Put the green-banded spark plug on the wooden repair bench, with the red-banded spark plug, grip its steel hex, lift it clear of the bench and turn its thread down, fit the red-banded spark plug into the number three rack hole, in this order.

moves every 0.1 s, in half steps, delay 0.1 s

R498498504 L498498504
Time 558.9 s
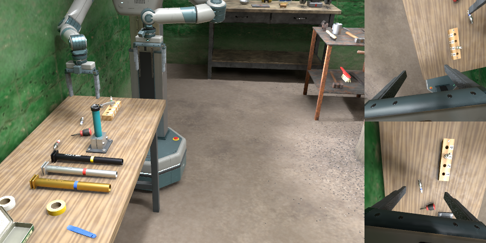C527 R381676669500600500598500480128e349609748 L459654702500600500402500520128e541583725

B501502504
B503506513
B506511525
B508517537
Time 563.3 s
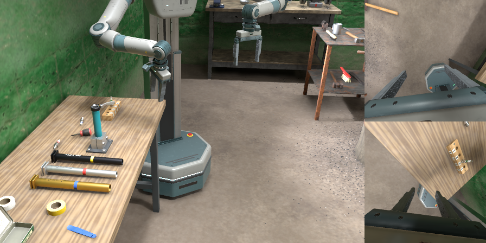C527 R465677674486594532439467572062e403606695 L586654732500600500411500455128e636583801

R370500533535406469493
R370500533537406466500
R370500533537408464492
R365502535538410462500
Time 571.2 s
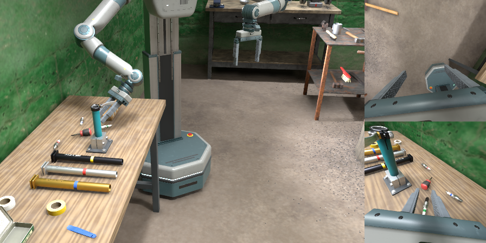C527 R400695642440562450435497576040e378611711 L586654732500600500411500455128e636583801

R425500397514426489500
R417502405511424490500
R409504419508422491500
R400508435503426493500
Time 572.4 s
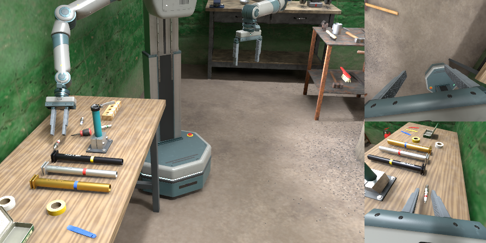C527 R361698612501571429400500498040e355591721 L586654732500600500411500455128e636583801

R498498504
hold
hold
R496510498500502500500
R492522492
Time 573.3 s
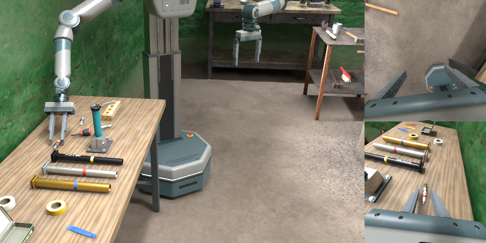C527 R360705609500571429400500500040e359597719 L586654732500600500411500455128e636583801

R500512496
hold
hold
R501498503500500500460
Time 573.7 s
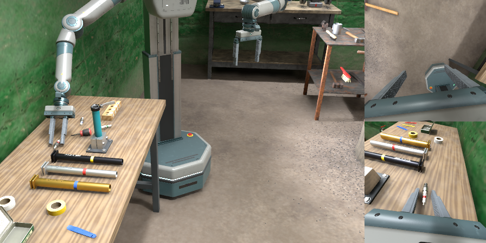C527 R360708608500571429400500500040e363601717 L586654732500600500411500455128e636583801

hold
hold
hold
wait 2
R508482501
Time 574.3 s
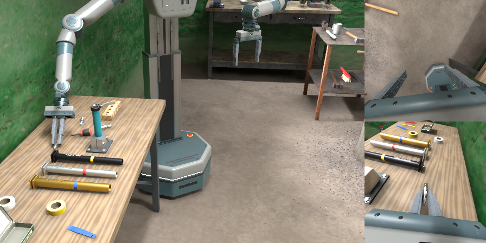C527 R360708608500571429400500500017e363601717 L586654732500600500411500455128e636583801

R520466500
R536438498503500503500
R547418503507500505500e479406473
R549416517515500506500e479398473
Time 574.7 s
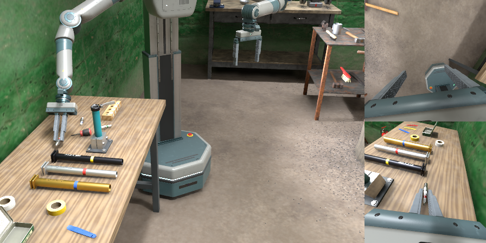C527 R364702607499571430400499500017e361596716 L586654732500600500411500455128e636583801

R547428533522498510500e481408483
R546440544526498509500e484426491
R551446564537496514500e487436494
R556452587548494519500e492444494
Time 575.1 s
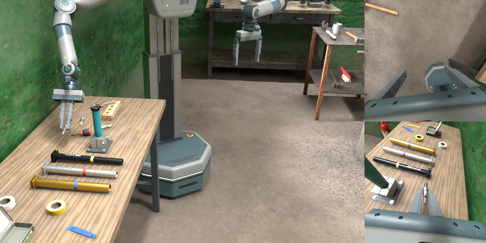C527 R372689611495579438400493500017e357579713 L586654732500600500411500455128e637583801

R561462611558492521500
R560472624565490522500
R555482629566490520500
R553486630566490518500
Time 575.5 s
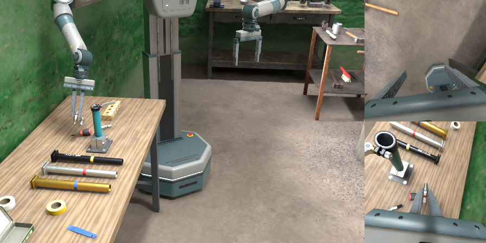C527 R381683629486593466402482492017e355571713 L586654732500600500411500455128e636583801

R550490631567490516500
R548490630568490514500
R548488630569490512500
R548488630568490510500e555514454
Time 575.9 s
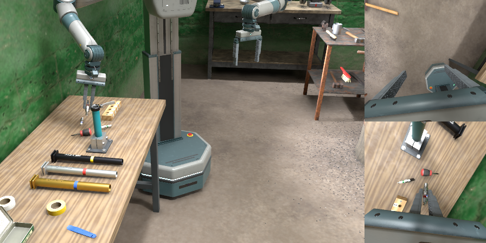C527 R389682651478597502405479478017e360570708 L586654732500600500411500455128e636583801

R548488630569490508500e559516454
R546490629567492505500
R547490632566492505500
R547490632565494502500
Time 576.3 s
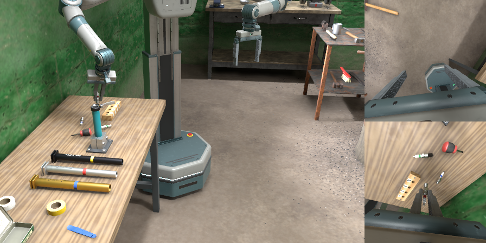C527 R397681674472588538407486465017e368572702 L586654732500600500411500455128e636583801

R548500630554496502500
R545514627541498500500
R537540601526498500500e531540489
R523564567513500499500e535544489
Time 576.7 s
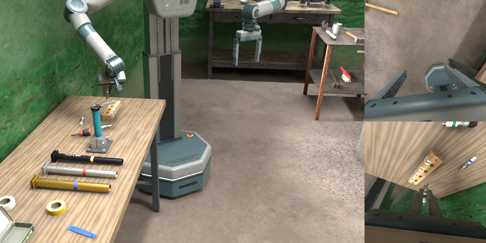C527 R404682695469573562409496460017e374579699 L586654732500600500411500455128e636583801

R512564533
R506544511
R503522503
R501508503
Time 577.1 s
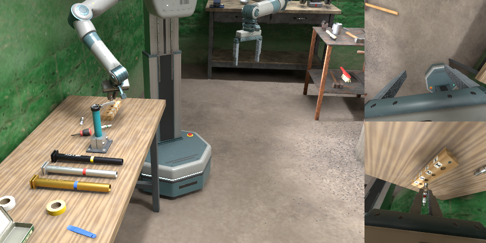C527 R406691701470570565408497460017e379585697 L586654732500600500411500455128e636583801

hold
R499500502
hold
hold
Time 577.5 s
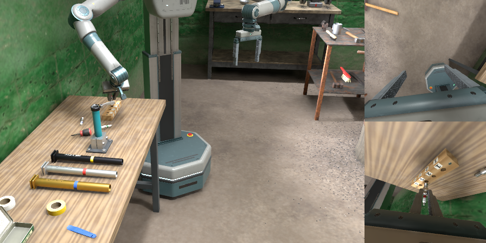C527 R406692701470570564408497460017e379585697 L586654732500600500411500455128e636583801

R501498503
hold
R501498503
R499502502499500497500
R500508500
R500514500499500497500
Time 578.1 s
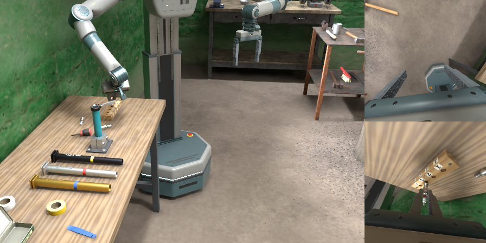C527 R406693701470571564408498460017e379586697 L586654732500600500411500455128e636583801

R502518501
R500522500
R499522502
R501522503
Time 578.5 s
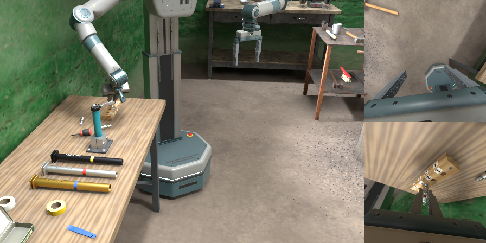C527 R406696701471571564408499460017e380588697 L586654732500600500411500455128e636583801

R501516503
hold
hold
hold
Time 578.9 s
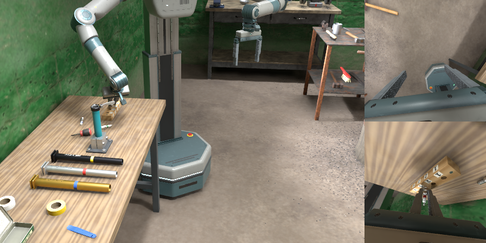C527 R406699701471571564409499460017e382590697 L586654732500600500411500455128e636583801

R501500503500500500529
hold
hold
hold
R501494498
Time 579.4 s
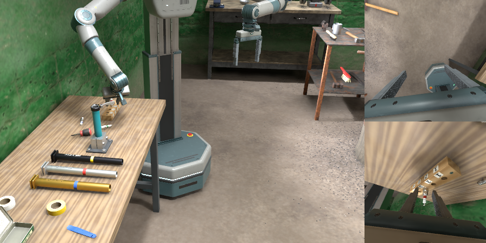C527 R406699701471571564409499460046e382590697 L586654732500600500411500455128e636583801

R505482489
R510466476
R519446462
R523428453
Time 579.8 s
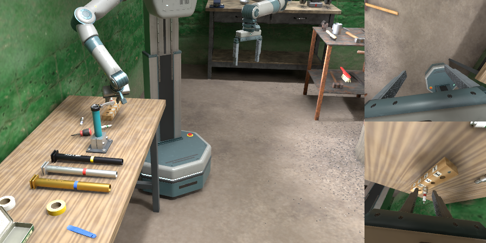C527 R407696698471571564409499460046e382589697 L586654732500600500411500455128e636583801

R524414449e513460480
R523406453
R520406459500500500500
R518412464
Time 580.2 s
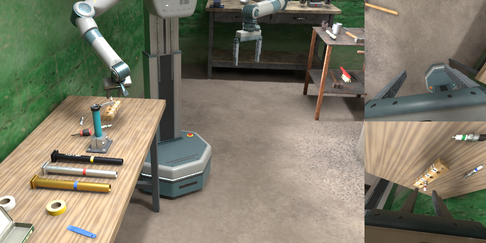C527 R411682689471571564408499460046e383582694 L586654732500600500411500455128e636583801

R514428473
R511446481
R507468490
hold
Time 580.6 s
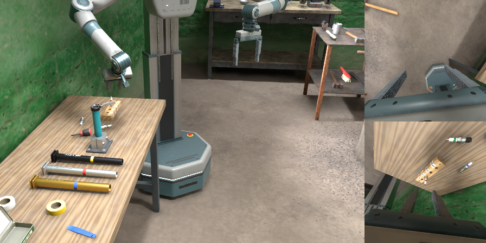C527 R414670684471571564408499460046e382577693 L586654732500600500411500455128e636583801

hold
hold
hold
hold
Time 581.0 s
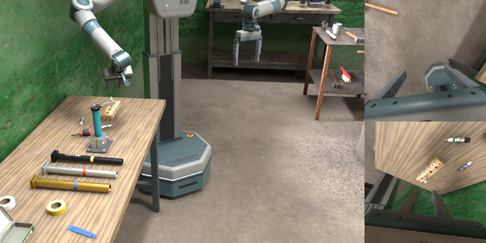C527 R414669684471571564408499460046e383576693 L586654732500600500411500455128e636583801

hold
hold
hold
hold
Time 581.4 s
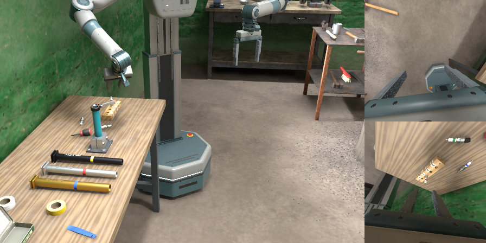C527 R414669684471571564408499460046e383576693 L586654732500600500411500455128e636583801

done
